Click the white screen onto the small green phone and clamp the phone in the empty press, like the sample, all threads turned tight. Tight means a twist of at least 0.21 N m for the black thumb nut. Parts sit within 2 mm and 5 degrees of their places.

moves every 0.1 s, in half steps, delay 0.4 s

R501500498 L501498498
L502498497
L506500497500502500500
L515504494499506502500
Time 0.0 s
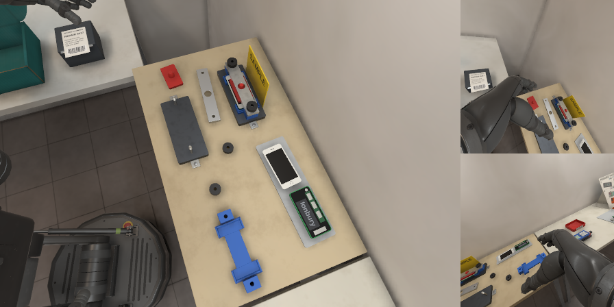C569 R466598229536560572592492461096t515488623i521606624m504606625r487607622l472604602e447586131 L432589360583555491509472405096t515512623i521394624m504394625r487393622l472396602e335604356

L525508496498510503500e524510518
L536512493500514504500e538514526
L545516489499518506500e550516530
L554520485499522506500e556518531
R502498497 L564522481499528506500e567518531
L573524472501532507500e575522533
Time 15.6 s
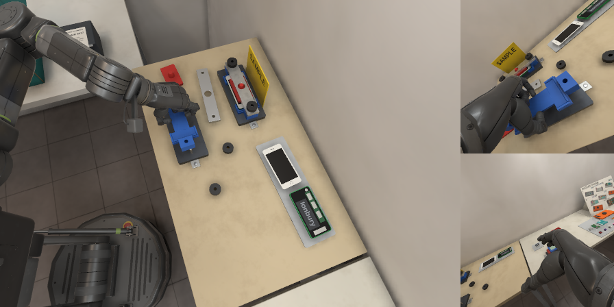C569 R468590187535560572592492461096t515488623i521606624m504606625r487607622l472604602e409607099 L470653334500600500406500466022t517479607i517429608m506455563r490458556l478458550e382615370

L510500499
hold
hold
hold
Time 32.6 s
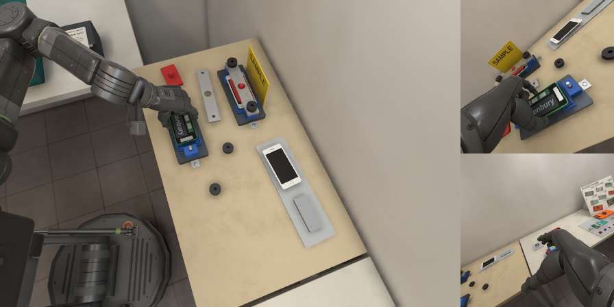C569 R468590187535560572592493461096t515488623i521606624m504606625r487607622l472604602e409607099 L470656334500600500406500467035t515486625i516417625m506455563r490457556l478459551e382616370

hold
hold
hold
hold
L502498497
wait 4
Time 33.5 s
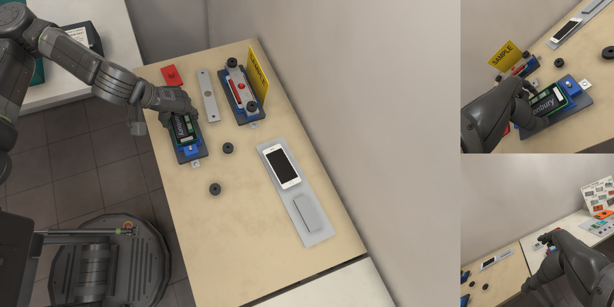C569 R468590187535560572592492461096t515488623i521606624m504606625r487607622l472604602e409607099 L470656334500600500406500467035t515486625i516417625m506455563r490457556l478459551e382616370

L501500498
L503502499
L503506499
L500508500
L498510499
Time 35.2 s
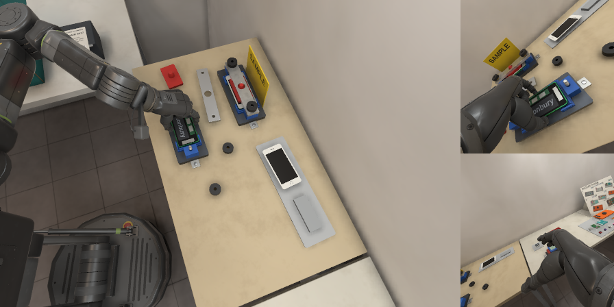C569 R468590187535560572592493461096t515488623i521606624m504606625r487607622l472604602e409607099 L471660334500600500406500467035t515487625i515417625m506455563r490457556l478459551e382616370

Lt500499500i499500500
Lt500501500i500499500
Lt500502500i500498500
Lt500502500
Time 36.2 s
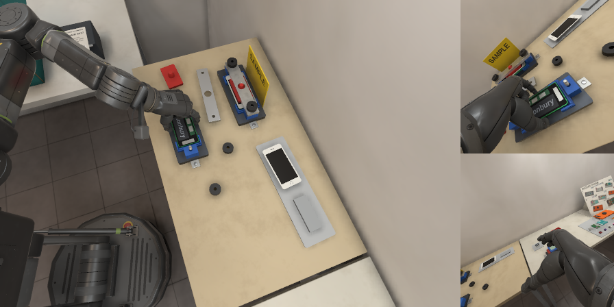C569 R468590187535560572592492461096t515488623i521606624m504606625r487607622l472604602e409607099 L471660334500600500406500467041t515490625i515414626m506455563r490457556l478459551e382616370

L500474500m500499503r500500502l500500502
L501458498
L505448496r500500502
L510452494r500500502l501500502
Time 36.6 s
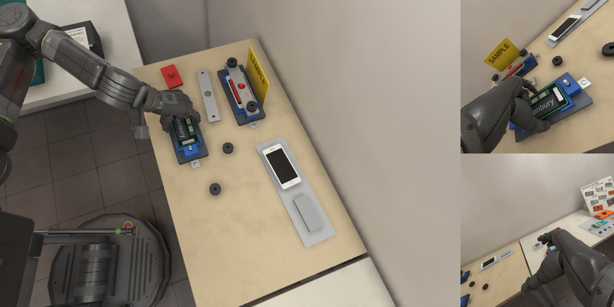C569 R468590187535560572592492461096t515488623i521606624m504606625r487607622l472604602e409607099 L471660334500600500406500467047t515496625i515411626m506457572r490459562l478460556e382616370

L516466493
L515480494
Lr500501501l500500501
hold
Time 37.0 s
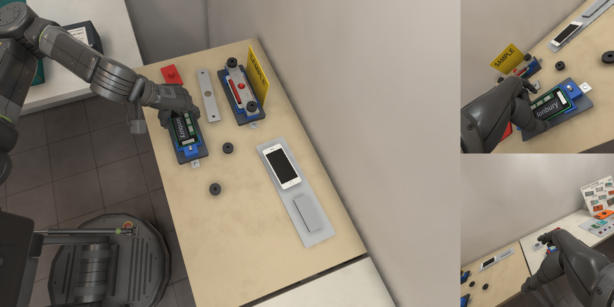C569 R468590187535560572592492461096t515488623i521606624m504606625r487607622l472604602e409607099 L472652333500600500406500467047t515496625i515411626m506456574r490459564l478460558e383616370

hold
hold
Lt500502500i501497500m500500504
Lt500507500i504492500m499497522
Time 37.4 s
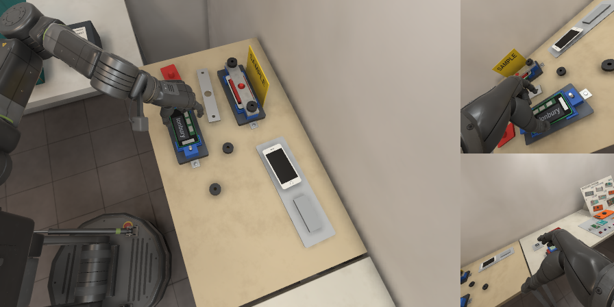C569 R468590187535560572592492461096t515488623i521606624m504606625r487607622l472604602e409607099 L474649333500600500406500467047t515496625i515411626m506456574r490460566l479461559e387615370

Lt500512499i506487499m498475542
Lt500513498i506490499m499451544
Lt500510498i505492499m501442528
Li503495499m502463509
Lm501480501
hold
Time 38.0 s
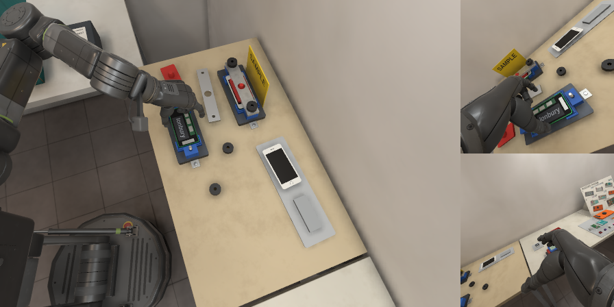C569 R468590187535560572592492461096t515488623i521606624m504606625r487607622l472604602e409607099 L474649333500600500406500467067t515505624i520400625m505446607r490460566l479461559e387615370

Lm500496500
hold
hold
hold
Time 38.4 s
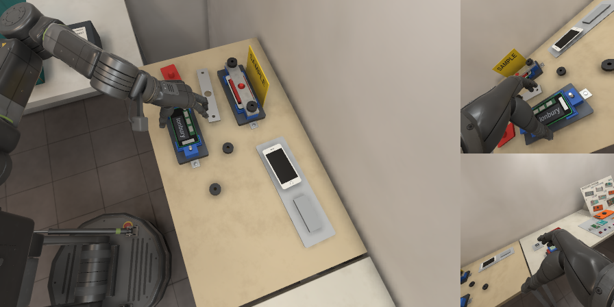C569 R468590187535560572592492461096t515488623i521606624m504606625r487607622l472604602e409607099 L474649333500600500406500467096t515512623i523394624m506396625r490460566l479461559e387615370

L522500489t500492501i500506501m500502500
L547502478501498498500t500487501i500512501m500508500
L576504467501496498500t500484501i500515501m500512500
L596506460t500493500i500512500m500512500
L605506456500496500500t500493500i500506500m500512500e616504464
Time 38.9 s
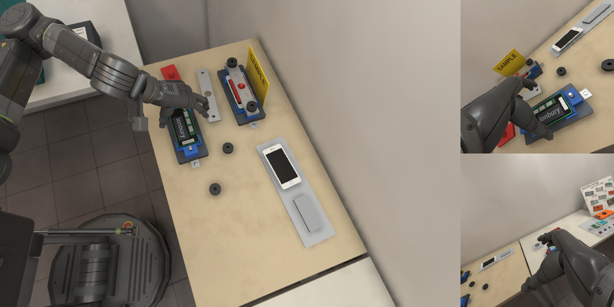C569 R468590187535560572592492461096t515488623i521606624m504606625r487607622l472604602e409607099 L475649332500600500406500467096t515511623i523395624m506394625r490460566l479461559e388615370

L606506454501496498500i500503500m500505500
L603504455501494498500t500498500m501500500
L603504455501494498500t500499500m500502500
L605504456501494498500
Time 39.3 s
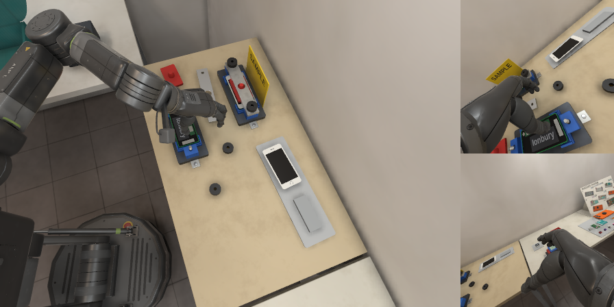C569 R468590187536560572592492461096t515488623i521606624m504606625r487607622l472604602e409607099 L489650326500600500406500465074t515497624i523411625m506407625r490460566l479461559e402617367

L605504456m500503500e589498435
L604504457502496497500e583496430
L601504458502496497500e576496426
L593502460500496496500e570498424
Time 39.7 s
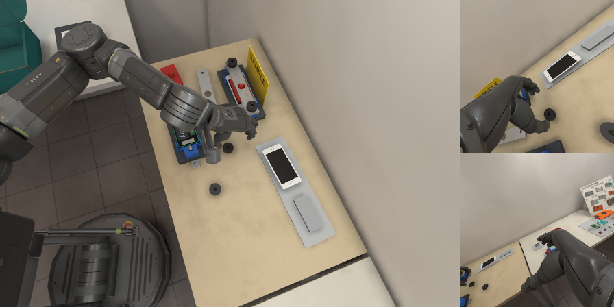C569 R468590187536560572592493461096t515488623i521606624m504606625r487607622l472604602e409607099 L510651318500600500408500462068t515494624i523412625m506411625r490460566l479461559e423618358

L581506465499496497500e558498429
L554512477
L529518489
L510516499
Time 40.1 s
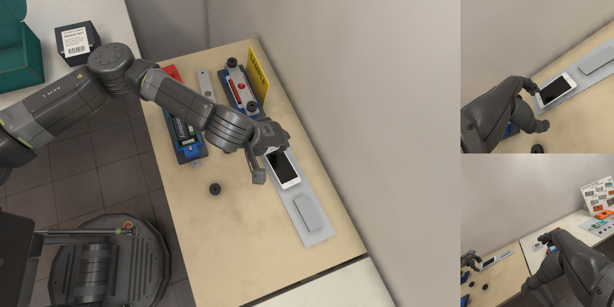C569 R468590187535560572592493461096t515488623i521606624m504606625r487607622l472604602e409607099 L530653309501600501409501459066t515494624i523412625m506413625r490460566l479461559e440617345

hold
hold
hold
hold
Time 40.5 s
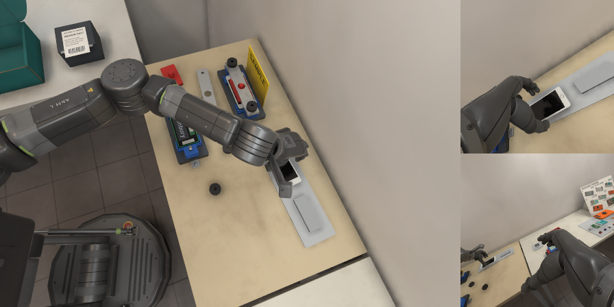C569 R468590187535560572592493461096t515488623i521606624m504606625r487607622l472604602e408607099 L540656305501600501409501458066t515494624i523412625m506413625r490460566l479461559e448618334

hold
hold
L496496503
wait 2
L497498501
hold
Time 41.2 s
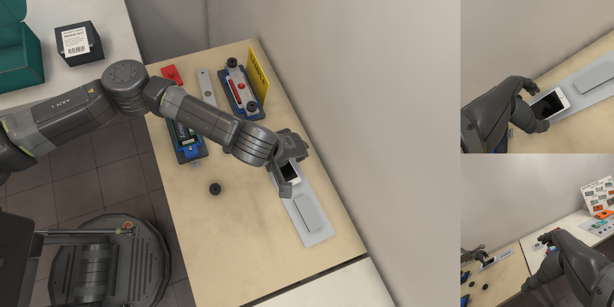C569 R468590187535560572592493461096t515488623i521606624m504606625r487607622l472604602e408607099 L540656305502600501409502458066t515494624i523412625m506413625r490460566l479461559e448618334

hold
L499500502
L499504502
L499510502501498498500
L499512502
L498512503
L498510503
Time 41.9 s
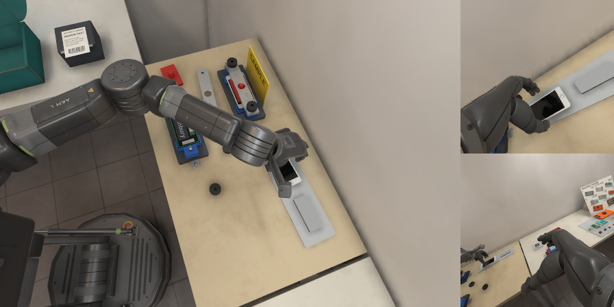C569 R468590187535560572592493461096t515488623i521606624m504606625r487607622l472604602e408607099 L540656305502600501409502458066t515494624i523412625m506413625r490460566l479461559e448618334

L497510501
L497510501
L497510501
L497510501
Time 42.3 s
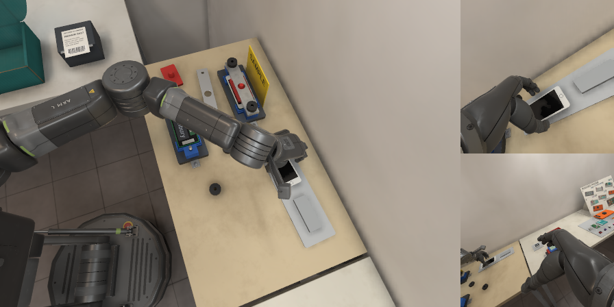C569 R468590187535560572592493461096t515488623i521606624m504606625r487607622l472604602e408607099 L540659305502600501410502457066t515494624i523412625m506413625r490460566l479461559e448620334

L497510501
L499510502
L499508502
L499506502
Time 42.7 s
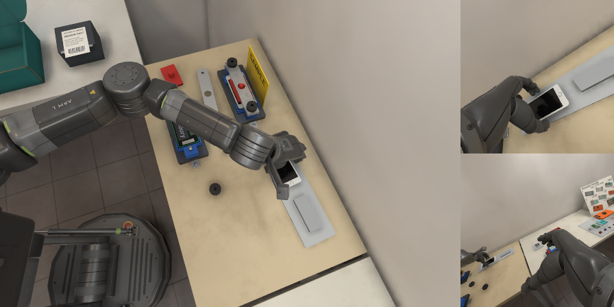C569 R468590187535560572592493461096t515488623i521606624m504606625r487607622l472604602e408607099 L540661305502600501410503457066t515494624i523412625m506413625r490460566l479461559e448621335

L498506499
L498506499
L497506501
L499498502
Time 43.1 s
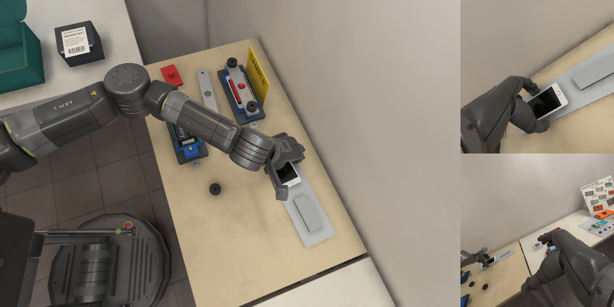C569 R468590187535560572592493461096t515488623i521606624m504606625r487607622l472604602e408607099 L540663305502600501410502457066t515494624i523412625m506413625r490460566l479461559e448622335

hold
Lt500500501
L497498501
hold
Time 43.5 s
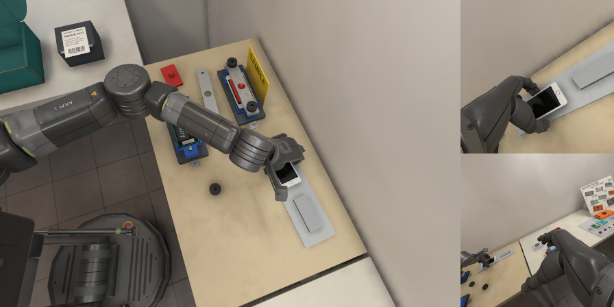C569 R468590187535560572592493461096t515488623i521606624m504606625r487607622l472604602e408607099 L540664305503600501410503457067t515494624i523412625m506412625r490460566l479461559e448622335

Lt500499500
Lt500501500i500501500
Lt500497500i500503500m500503500r500500499l500500499
Lt500494500i500504500m500504500r500500497l500500497
Lt500495500l501500497
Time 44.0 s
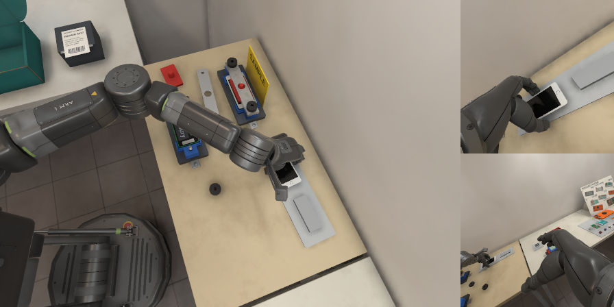C569 R468590187535560572592493461096t515488623i521606624m504606625r487607622l472604602e408607099 L540664305502600501410502457066t515494625i523412625m506413625r490460566l479461559e448622335

Li500502500m500503500r500500497
L499498502i500502500m500502500r500500497l501499498
Lm500502500r500499498
Lt500497500i500502500
Lm500502500
hold
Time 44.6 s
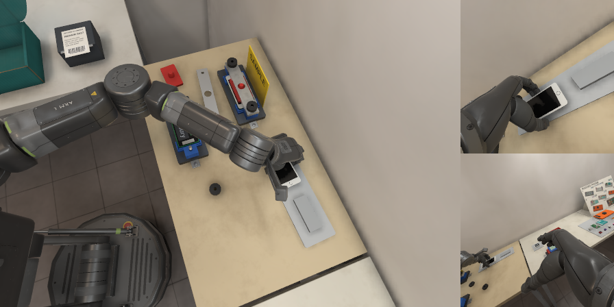C569 R468590187535560572592493461096t515488623i521606624m504606625r487607622l472604602e408607099 L540664305502600501410502457059t515491625i523416625m506416625r490460563l479460556e448622335

Ll500501501
Li500501500r500500501
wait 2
L497492501
L497484501
L498464499i500501500
L495444502m500502500
L483426506500502500500
L462420515t500497500i500502500
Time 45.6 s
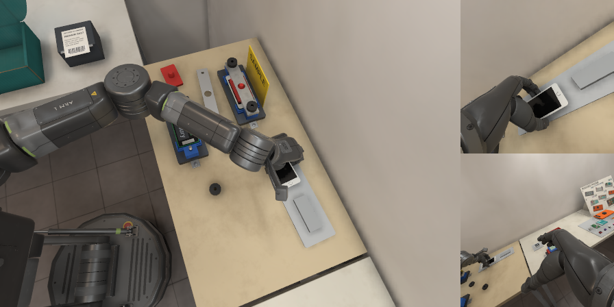C569 R468590187535560572592493461096t515488623i521606624m504606625r487607622l472604602e408607099 L540664305502600501410502457057t515490625i523418625m506418625r490459562l479460556e448622335

L433442529m500501500
L410470539500504500500e439490571
L395494544e426498580
L393498543499504502500
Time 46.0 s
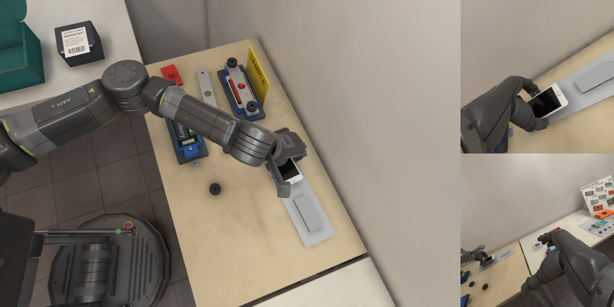C569 R468590187535560572592493461096t515488623i521606624m504606625r487607622l472604602e408607099 L539655306502600501410503457056t515490625i523419625m506419625r490459562l479460556e447619335

L393502543499504502500
L396500543499506502500
L394500542
L393498543499504502500
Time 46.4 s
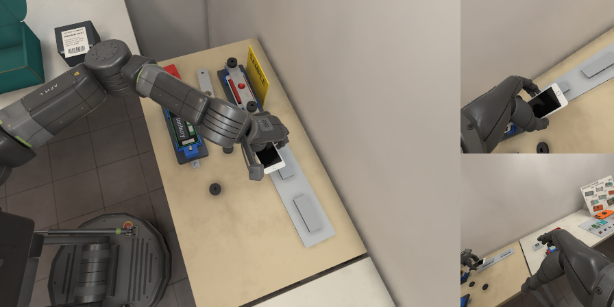C569 R468590187535560572592493461096t515488623i521606624m504606625r487607622l472604602e408607099 L521647313503600501409503459056t515489625i523419625m506419625r490459562l479460556e433616351

L393500543499504502500
L393500543499506502500
L394500542
L398504539499504502500
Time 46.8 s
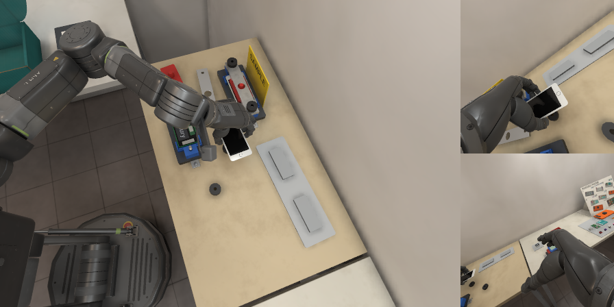C569 R468590187535560572592493461096t515488623i521606624m504606625r487607622l472604602e409607099 L504647320503600501408503462056t515489625i523419625m506419625r490459562l479460556e420617360

L418522532
L443540523502504501500
L471548511
L491540504
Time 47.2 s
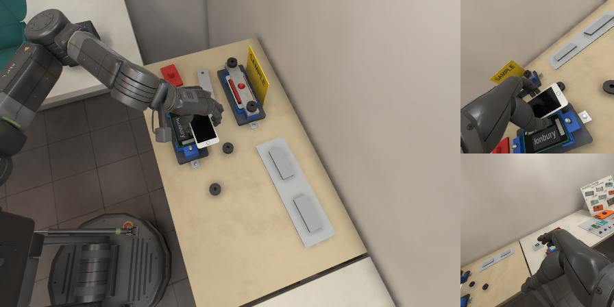C569 R468590187535560572592493461096t515488623i521606624m504606625r487607622l472604602e409607099 L483647329503600501406503465056t515489625i523419625m506419625r490459562l479460556e398617368

L500524500499500502500
hold
hold
hold
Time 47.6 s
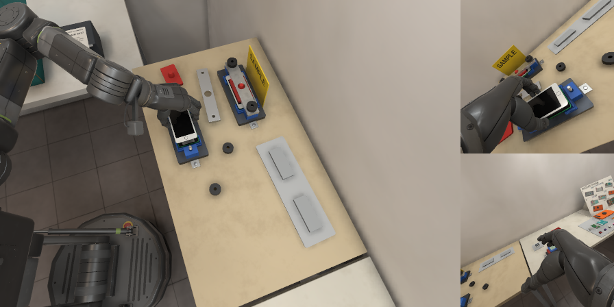C569 R468590187535560572592492461096t515488623i521606624m504606625r487607622l472604602e409607099 L471654334502600501406503467056t515489625i523419625m506419625r490459562l479460556e382616370

hold
hold
hold
L502500497
hold
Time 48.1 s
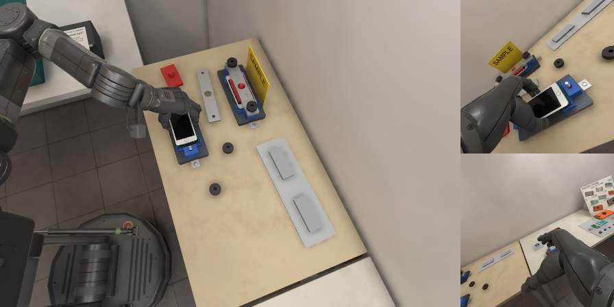C569 R468590187535560572592492461096t515488623i521606624m504606625r487607622l472604602e409607099 L471657334502600501406502467056t515489625i523419625m506419625r490459562l479460556e382616370

hold
L500498500
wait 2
L502498501
L503500502498498499500
L503504504
L501508503
L500510500
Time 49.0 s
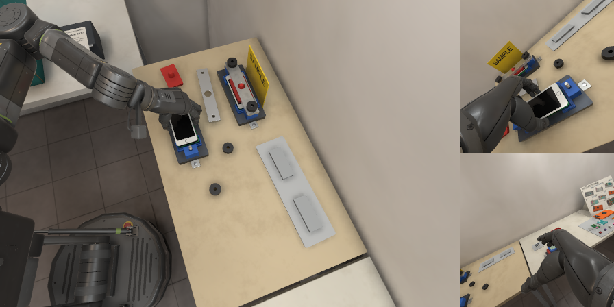C569 R468590187535560572592492461096t515488623i521606624m504606625r487607622l472604602e409607099 L471657334502600501406502467056t515489625i523419625m506419625r490459562l479460556e382616370

L500512500
L500510500
L498506499
hold
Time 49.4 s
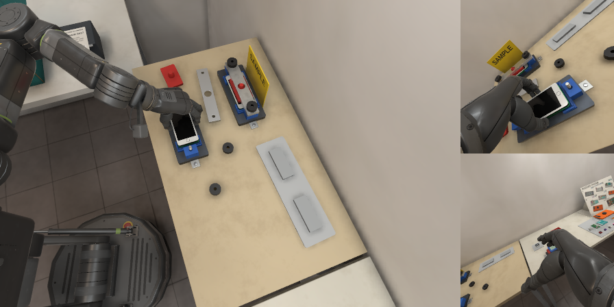C569 R468590187535560572592492461096t515488623i521606624m504606625r487607622l472604602e409607099 L471658334502600500406502466056t515489625i523419625m506419625r490459562l479460556e382616370

hold
L500500500
Lt501497500
Lt500499500i500501500m500501500
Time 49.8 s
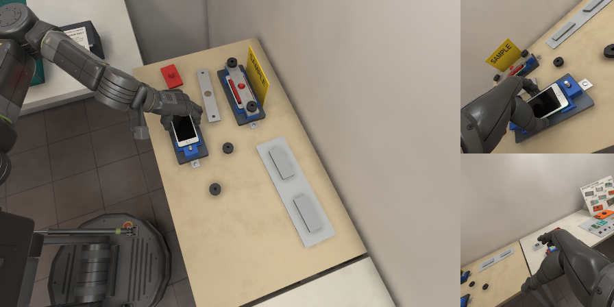C569 R468590187535560572592492461096t515488623i521606624m504606625r487607622l472604602e409607099 L471660334502600500406502466056t515490625i523419625m506418625r490459562l479460556e382616370

Lt500501500i500499500m500499500
hold
Lt500502500i500498500m500498500
Lt500503500i500497500m500497500
Lt500503500i500496500m500496500
Lt500502500i500496500m500496500r500500502l500500501
Ll500500502
L500486500m500499500
L502468501501500498500r500500502l500500502
L518464505503500495500
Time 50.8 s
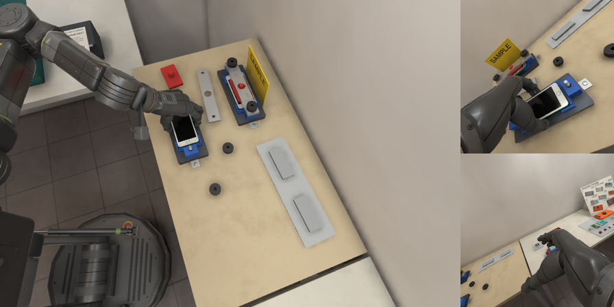C569 R468590187535560572592492461096t515488623i521606624m504606625r487607622l472604602e409607099 L471660334502600500406502466065t515493625i524414625m506414625r490459562l479460556e382616370

L535474511503500490500
L545488514504500489500
L542494512503500490500r500500501
L526498507503500495500
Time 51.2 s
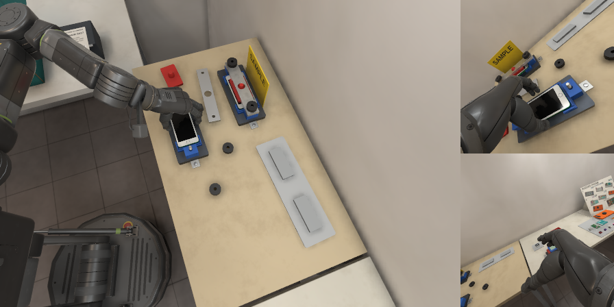C569 R468590187536560572592492461096t515488623i521606624m504606625r487607622l472604602e409607099 L472656334503600501406503466066t515494625i524413625m506413625r490459565l478461559e382616370

hold
L502498501501500498500
hold
hold
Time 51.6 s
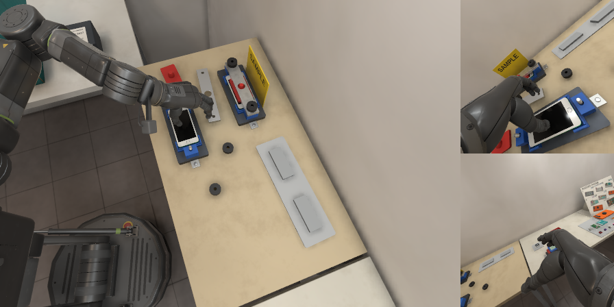C569 R468590187535560572592493461096t515488623i521606624m504606625r487607622l472604602e409607099 L480654337509600503406509466066t515494625i524413625m506413625r490459566l478461559e386617370

L498500499
L498502499
L500506500
L500508500
L500508500
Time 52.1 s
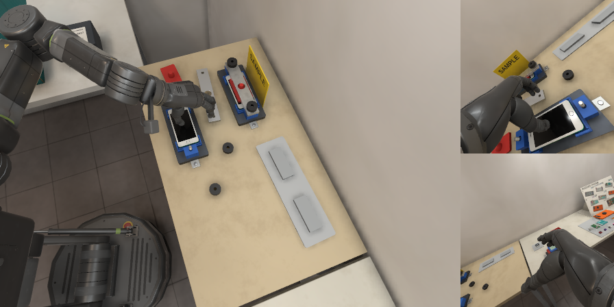C569 R468590187535560572592492461096t515488623i521606624m504606625r487607622l472604602e409607099 L480654337510599503407510466066t515494625i524413625m506413625r490459566l478460559e386617370

L499508497
L499508497
L500512500
L500516500
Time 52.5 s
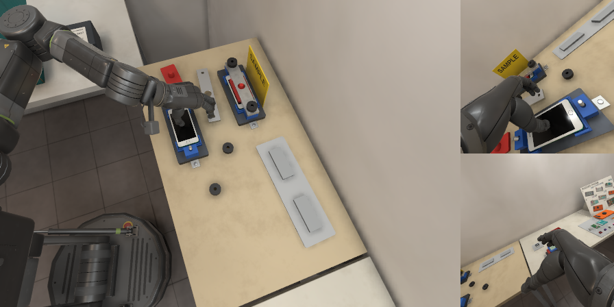C569 R468590187535560572592492461096t515488623i521606624m504606625r487607622l472604602e409607099 L480656337510599503407510466066t515494625i524413625m506413625r490459566l478460559e386617370

L500520500
L500524500t501500500
L500526500t502500500
L499530502
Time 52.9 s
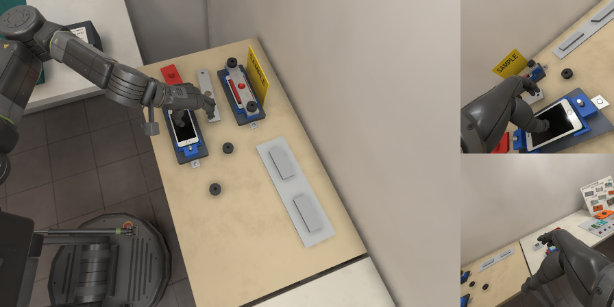C569 R468590187536560572592492461096t515488623i521606624m504606625r487607622l472604602e409607099 L480656337510599503407511466066t514494625i524413625m506413625r490459566l478460559e386617370

L499532502t503500500
L503502502500500500500
L502500501
L503500502t504502501
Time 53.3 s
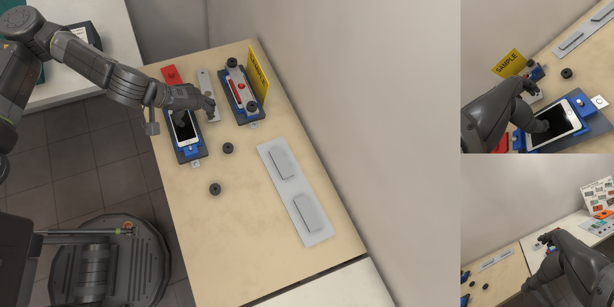C569 R468590187536560572592492461096t515488623i521606624m504606625r487607622l472604602e409607099 L480657337509600503406510466066t513494624i524413625m506413625r490459566l478460559e386617370

Lt501500500
hold
Lt499500500
L498500499
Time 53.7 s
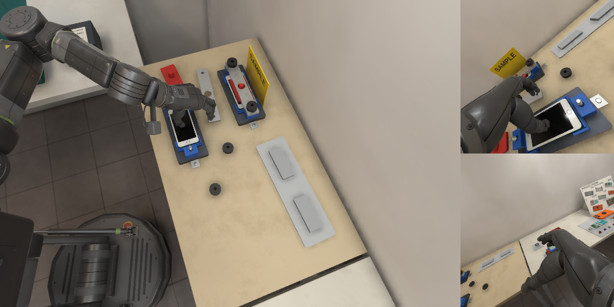C569 R468590187535560572592493461096t515488623i521606624m504606625r487607622l472604602e409607099 L481657337508600502406508466066t516493624i524413625m506413625r490459566l478460559e387617370

L497482501501500498500
L496464503
L494456510
L491464516
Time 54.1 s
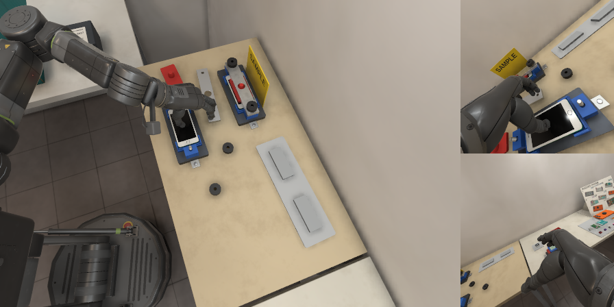C569 R468590187536560572592492461096t515488623i521606624m504606625r487607622l472604602e409607099 L481657337509600502406509466066t516494624i524413625m506413625r490459566l478460559e386617370

L492480514
R500500500 L496490507
L499496502
hold
